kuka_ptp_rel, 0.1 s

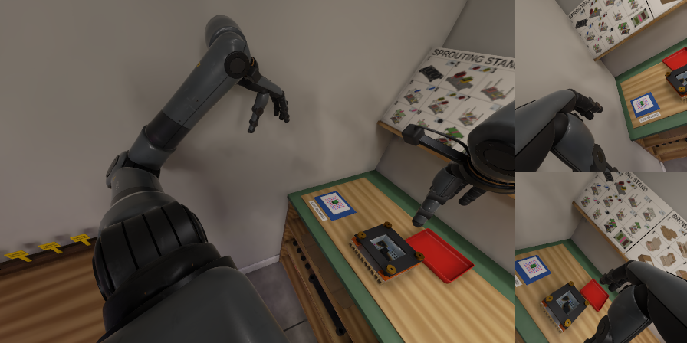R joints 95 44 -62 101 -111 94 -105, 494 50 457, 1 0 -100, 100 0 1, 96, tips 17 -13 122, 29 106 124, 6 107 125, -18 107 121. L joints -9 71 48 129 82 -98 23, 410 440 494, 1 0 -100, -100 0 -1, 96, tips 17 13 122, 29 -106 123, 6 -107 125, -18 -107 121. Torso joints 771. Base. Head 53 41. Camera 90 68 735, 45 60 -66, 80 -60 1

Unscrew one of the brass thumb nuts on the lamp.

R: PTP_REL {A1 0.23, A2 0.27, A3 0.23, A4 0.98, A5 0.16, A6 0.48, A7 0.67}
L: PTP_REL {A1 -0.31, A2 -0.72, A3 1.16, A4 0.79, A5 0.18, A6 -0.72, A7 -0.02}
SET_base({forward 24.8, left -0.2, turn_left -1.11})
